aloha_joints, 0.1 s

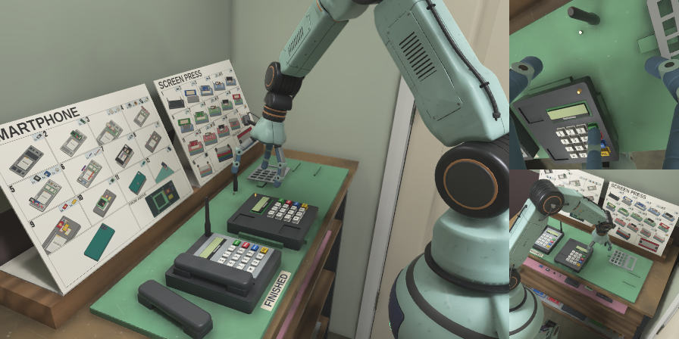R joints 35 28 104 26 41 93, 435 -252 94, 18 13 -97, -81 -54 -22, 117, tips 0 -67 147, 58 33 147, -57 33 147. Torso joints 282. Base. Camera 150 643 526, 29 -86 -41, -95 -32 2
[0.616, 0.485, 1.807, 0.446, 0.717, 1.615, 0.82, 0.000, -0.067, 0.147, 0.058, 0.033, 0.147, -0.057, 0.033, 0.147, 0.282, 0.000, 0.000, 0.000]

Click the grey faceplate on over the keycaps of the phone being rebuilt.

[0.676, 0.584, 1.627, 0.413, 0.892, 1.320, 0.82, 0.000, -0.067, 0.147, 0.057, 0.033, 0.147, -0.057, 0.033, 0.147, 0.282, 0.000, 0.000, 0.000]
